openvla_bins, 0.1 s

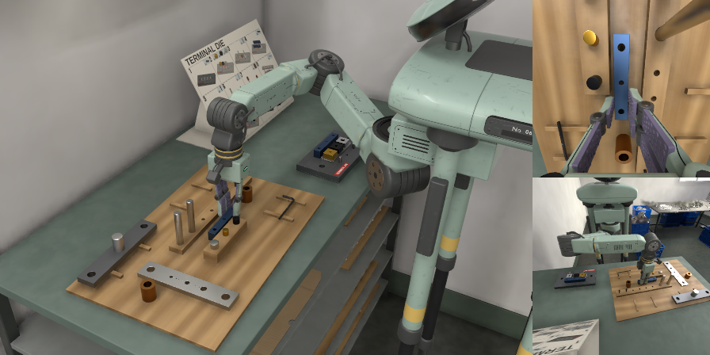R -86 72 1385, -1 84 54, -90 -24 36, 20. Base. Camera 1707, 1 -84 -54

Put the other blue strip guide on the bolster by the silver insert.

128 125 126 128 128 128 19 128 128 128
